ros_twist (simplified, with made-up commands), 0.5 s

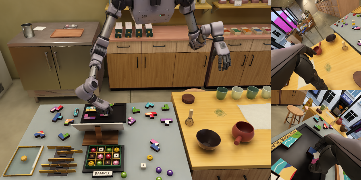R 406 -403 26, 0 0 -100, 16 99 0, 45, tips 15 15 124, 23 76 125, 5 75 126, -12 43 56, -28 40 51. L 419 321 311, 0 0 -100, -100 0 0, 96, tips 15 12 123, 26 -105 124, 5 -106 125, -16 -106 122, -40 -102 103. Base. Camera 1491 -407 953, -81 16 -57, 20 98 -1

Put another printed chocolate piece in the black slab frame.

right_twist: {linear: {x: 0.001, y: -0.002, z: 0.001}, angular: {x: 0.00, y: 0.00, z: 0.00}}
right_gripper: {position: 0.054}
right_thumb: {thumb_x: 0.000, thumb_y: -0.027, thumb_z: 0.002}
right_index: {index_x: 0.000, index_y: 0.017, index_z: 0.002}
right_middle: {middle_x: 0.000, middle_y: 0.017, middle_z: 0.002}
right_ring: {ring_x: 0.000, ring_y: 0.000, ring_z: 0.000}
right_little: {little_x: 0.000, little_y: 0.000, little_z: 0.000}
left_twist: {linear: {x: 0.000, y: 0.000, z: 0.000}, angular: {x: 0.00, y: 0.00, z: 0.00}}
left_gripper: {position: 0.096}
left_thumb: {thumb_x: 0.000, thumb_y: 0.000, thumb_z: 0.000}
left_index: {index_x: 0.000, index_y: 0.000, index_z: 0.000}
left_middle: {middle_x: 0.000, middle_y: 0.000, middle_z: 0.000}
left_ring: {ring_x: 0.000, ring_y: 0.000, ring_z: 0.000}
left_little: {little_x: 0.000, little_y: 0.000, little_z: 0.000}
cmd_vel: {linear: {x: 0.000, y: 0.000}, angular: {z: 0.000}}
